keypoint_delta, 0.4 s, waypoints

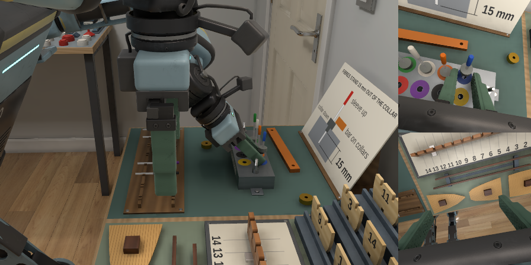R -33 218 389, 0 100 0, 2 0 -100, 110. L 120 417 735, 68 73 3, 4 0 -100, 24. Base. Camera 1303, 0 44 90, 100 0 0

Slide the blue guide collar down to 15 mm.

L503473500500501496500501505 B500500500
